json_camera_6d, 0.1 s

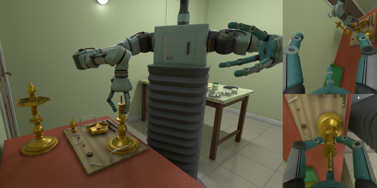R -90 70 746, -2 97 25, 100 0 6, 44, tips 0 -30 147, 26 13 146, -25 16 146. L 268 -117 482, -98 5 19, 19 20 96, 142, tips 0 82 147, 71 -41 147, -71 -41 147. Base. Camera 459, 1 -97 -25
{"right": {"position": [-0.090, 0.070, 0.746], "rotation": [-0.060, -0.255, 0.965, 0.998, 0.001, 0.063], "gripper": 0.044, "thumb": [0.000, -0.030, 0.147], "index": [0.026, 0.013, 0.146], "middle": [-0.025, 0.016, 0.146]}, "left": {"position": [0.268, -0.117, 0.482], "rotation": [-0.009, -0.979, 0.202, 0.195, 0.196, 0.961], "gripper": 0.142, "thumb": [0.000, 0.082, 0.147], "index": [0.071, -0.041, 0.147], "middle": [-0.071, -0.041, 0.147]}, "base": [0.000, 0.000, 0.000]}

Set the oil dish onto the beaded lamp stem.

{"right": {"position": [-0.090, 0.066, 0.744], "rotation": [-0.061, -0.254, 0.965, 0.998, 0.001, 0.063], "gripper": 0.044, "thumb": [0.000, -0.030, 0.147], "index": [0.026, 0.015, 0.146], "middle": [-0.026, 0.015, 0.147]}, "left": {"position": [0.268, -0.117, 0.483], "rotation": [-0.010, -0.979, 0.203, 0.195, 0.198, 0.961], "gripper": 0.142, "thumb": [0.000, 0.082, 0.147], "index": [0.071, -0.041, 0.147], "middle": [-0.071, -0.041, 0.147]}, "base": [0.000, 0.000, 0.000]}
